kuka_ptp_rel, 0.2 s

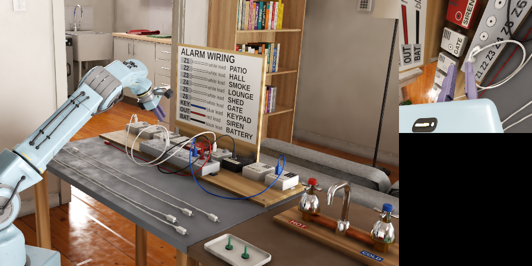R joints 28 52 49 58 -91 82 -95, 759 -169 931, 35 -42 -84, -93 -9 -35, 17. Torso joints 357. Base. Camera -759 -726 1344, 93 25 -28, 27 -96 4

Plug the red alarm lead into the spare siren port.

PTP_REL {A1 -1.14, A2 2.03, A3 4.25, A4 -3.75, A5 4.84, A6 2.57, A7 4.10}
